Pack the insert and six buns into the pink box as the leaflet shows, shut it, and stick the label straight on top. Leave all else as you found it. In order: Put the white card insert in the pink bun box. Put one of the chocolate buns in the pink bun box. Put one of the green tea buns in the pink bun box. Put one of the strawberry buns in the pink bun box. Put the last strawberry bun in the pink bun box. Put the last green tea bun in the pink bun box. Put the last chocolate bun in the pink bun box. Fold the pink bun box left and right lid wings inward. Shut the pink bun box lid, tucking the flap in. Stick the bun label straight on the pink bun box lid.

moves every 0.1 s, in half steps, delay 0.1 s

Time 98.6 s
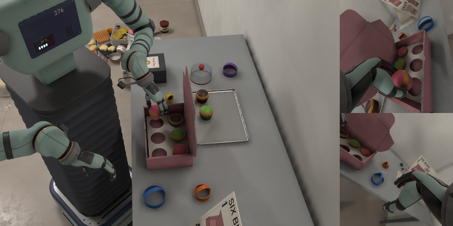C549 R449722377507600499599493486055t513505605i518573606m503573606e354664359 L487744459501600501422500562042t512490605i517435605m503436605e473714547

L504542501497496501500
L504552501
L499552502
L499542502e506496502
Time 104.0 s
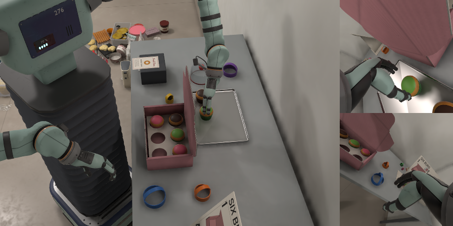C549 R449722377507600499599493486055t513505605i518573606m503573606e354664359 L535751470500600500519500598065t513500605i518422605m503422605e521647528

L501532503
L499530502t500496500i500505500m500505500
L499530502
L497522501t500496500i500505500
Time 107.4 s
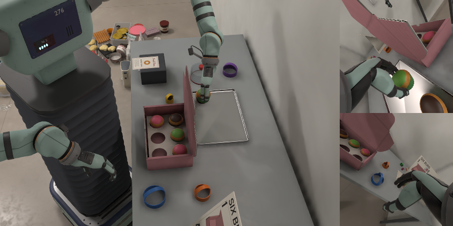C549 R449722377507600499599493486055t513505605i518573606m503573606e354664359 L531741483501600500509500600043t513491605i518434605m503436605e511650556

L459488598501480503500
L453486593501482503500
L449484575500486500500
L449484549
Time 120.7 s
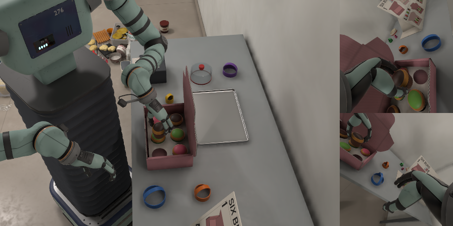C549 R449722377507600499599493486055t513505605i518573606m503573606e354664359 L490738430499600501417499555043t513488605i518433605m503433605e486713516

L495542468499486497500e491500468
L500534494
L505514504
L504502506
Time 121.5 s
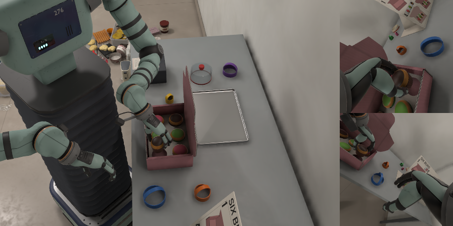C549 R449722377507600499599493486055t513505605i518573606m503573606e354664359 L489745422500600500412500547043t513488605i518433605m503433605e482714506

L502498505
hold
hold
hold
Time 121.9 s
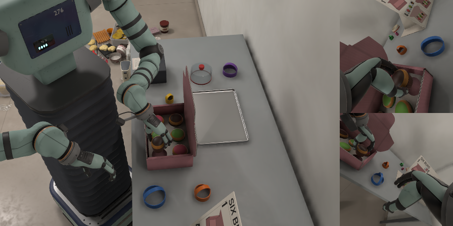C549 R449722377507600499599493486055t513505605i518573606m503573606e354664359 L489745423500600500412500547043t513488605i518433605m503433605e482714507

L504520501
L507542503
L505550504
L503548503499500502500
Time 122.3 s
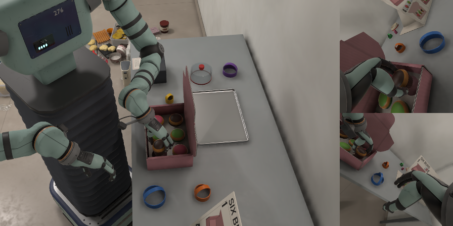C549 R449722377507600499599493486055t513505605i518573606m503573606e354664359 L490753423500600500412500547043t513488605i518433605m503433605e483714508

L501540503e508496501
L501530503t500495500m500501500
L499514502t500498500i500501500
L499502502t500501500i500499500m500499500
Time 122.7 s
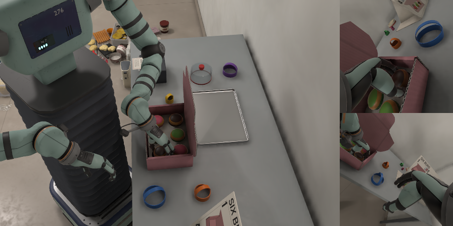C549 R449722377507600499599493486055t513505605i518573606m503573606e354664359 L491760423500600500412500547043t513489605i518433605m503433605e484714508

Lt500501500i500498500
Lt500502500i500498500m500498500
Lt500502500i500497500m500497500
Lt500506500i500495500m500494500
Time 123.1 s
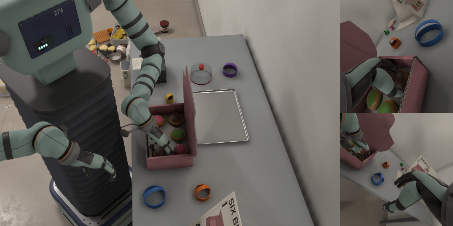C549 R449722377507600499599493486055t513505605i518573606m503573606e354664359 L491760423500600500412500547047t513491605i518431605m503432605e484714508

Lt500506500i500494500m500493500
hold
Li499498500
hold
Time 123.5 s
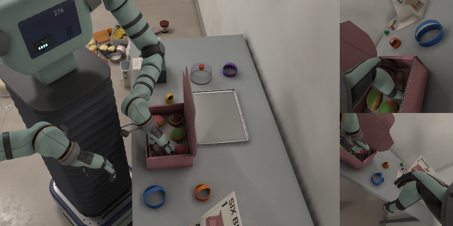C549 R449722377507600499599493486055t513505605i518573606m503573606e354664359 L491760423500600500412500547059t513497605i518425605m503425605e484714508

hold
R504478506500488500500t500499500 L497470503
R510460508501478498500i500501500m500501500 L497440503
R512452509500472500500 L494420504500504500500e503498497
R511450511500470500500t500499500i500502500m500502500 L493410508501512498500
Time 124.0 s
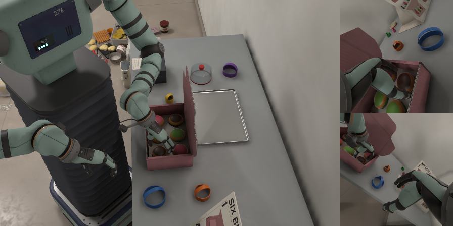C549 R451717378508600500600492497056t513505605i518573606m503574606e354660358 L490752423499600500412499548059t513497605i518425605m503425605e483714508

R513450511501470498500 L497418512499522497500
R513448510501470498500t500498500i500502500 L503434514496532499500
R513450510501472498500t500499499m500501499 L508444518498536499500
R511456511500474500500 L512448520499536497500e553462529
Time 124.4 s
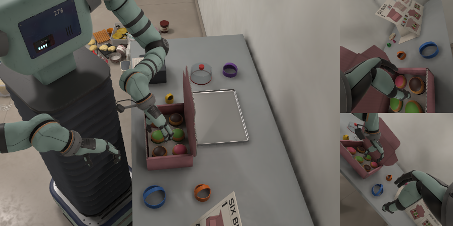C549 R453706379509600502598491520059t513504605i518575606m503575606e357651357 L490735425501600498423502563059t513497605i518425605m503425605e488712511

R506472507500484500500 L510448519496536499500
L510448519498538499500
L510450519498538499500
L510448519498536499500
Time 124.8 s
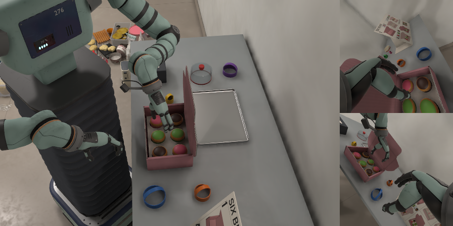C549 R455702380509600503595491529060t513503604i518576606m503576605e359649357 L493723429502600496447504584059t513497605i517425605m503425605e501701520

L508448518498536499500
L510448519496538499500
L511448517496538499500
L511450517498536499500
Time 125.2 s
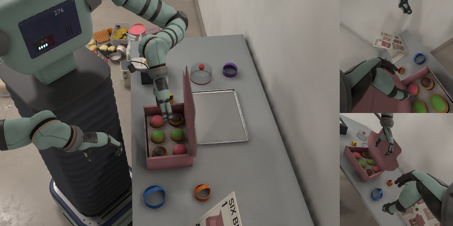C549 R455702380509600503595491529060t513503604i518576606m503576605e358649357 L494714433502600494469507595059t513497605i517425605m503425605e506694525

L510452519498536499500
L509454516498532499500
L505470510497520501500
hold
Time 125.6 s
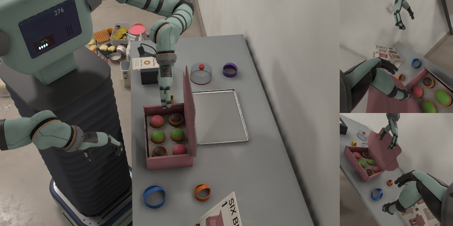C549 R455702380509600503595491529060t513503604i518576606m503576605e358649357 L497704436501600491495509599059t513497605i517425605m503425605e512683531

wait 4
L497496501
hold
hold
hold
B500499502
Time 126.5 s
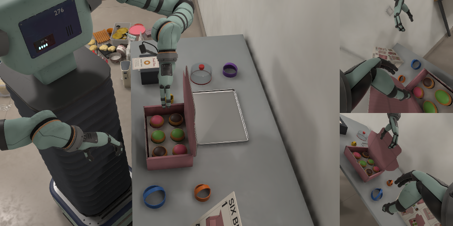C549 R455702380509600503595491529060t513503604i518576606m503576605e358649357 L496704436500600491495509600059t513497605i517425605m503425605e512683531

B501494509
B502488520
B503482531
B504476541
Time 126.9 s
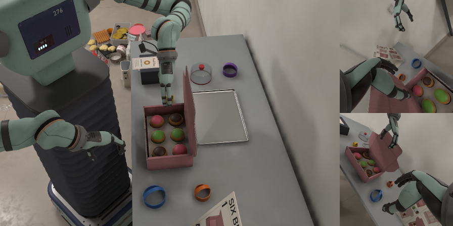C549 R458701381508600503594491534060t513503604i518576606m503576605e363649351 L496704438500600491489509599059t513497605i517425605m503425605e506683534

B505470550
B506466558
B507462565
L498498499 B508458570
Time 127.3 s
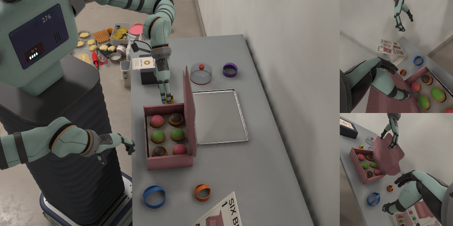C549 R466701379508600505586491550060t513503604i518576606m503576605e378649334 L494704443502600492472509596059t513497605i517425605m503425605e487683539

B509456574
B509455577
R498498499 B509454579
B509454579
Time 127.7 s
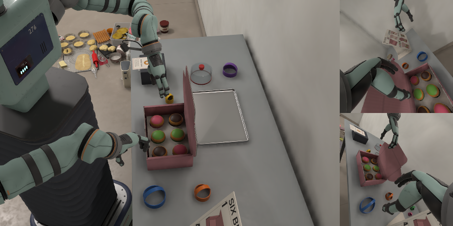C549 R477702380506600507572491568060t513503604i518576606m503576605e402649316 L489704448504600492451509587059t513497605i517425605m503425605e461683541

B509455577
B509457573
B508460568
B507463562
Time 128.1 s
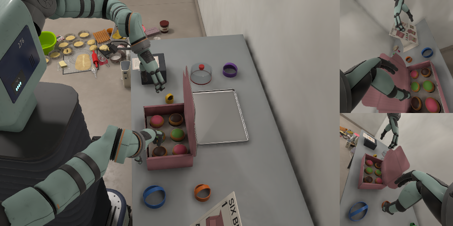C549 R487702383505600508555491583060t513503604i518576606m503576605e429649304 L484704452506600494433509574059t513497605i517425605m503425605e436683536

B506467555
B505473546
B503478537
B502484527
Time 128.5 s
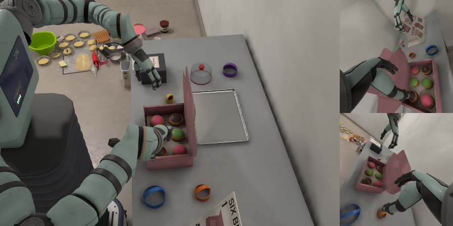C549 R494702386503600509543491590060t513503604i518576606m503576605e447649300 L481704454506600495423508563059t513497605i517425605m503425605e420683531

B502490517
hold
hold
hold
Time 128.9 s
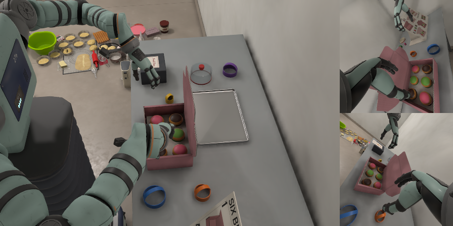C549 R495702388503600509540491591060t513503604i518576606m503576605e451649299 L480704455507600495421508561059t513497605i517425605m503425605e417683529

hold
hold
hold
hold
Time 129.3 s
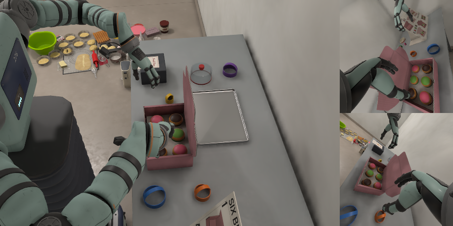C549 R495702388503600509540491591060t513503604i518576606m503576605e451649299 L480704455507600495421509561059t513497605i517425605m503425605e417683529

hold
hold
R497498501 L497498501
R497508501e502520501 L497508501e505488510
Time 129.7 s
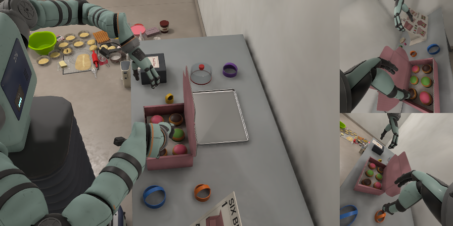C549 R495702388503600509540491591060t513503604i518576606m503576605e451649299 L480704455507600495421509561059t513497605i517425605m503425605e417683529

R498526499e503544499 L498526499e510486519
R498542499e503558499 L498540499e512498520
R500548500e503564497 L500548500e511510515
R500548500e505562498 L500550500e510516513
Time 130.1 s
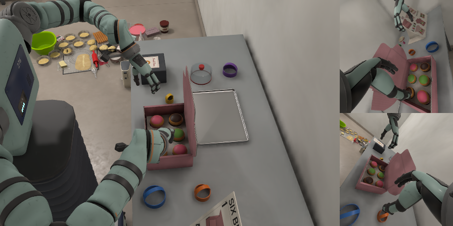C549 R495711388503600509540491591060t513503604i518576606m503576605e451660299 L480713455507600495421508561059t513497605i517425605m503425605e419683533

R496546499e505558498 L497544501e509520510
R496538500500500500500e505552498 L496538500e510520508
R496532500e505548498 L496532500e512516509
R496522499e506542496 L496522499e514512508
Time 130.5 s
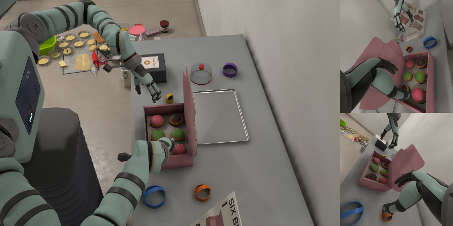C549 R495720388503600508540491591060t513503604i518576606m503576605e452672298 L480723455507600495421509561059t513497605i517425605m503425605e421687536

R498506499e503524497 L498506499e510498506
hold
hold
hold
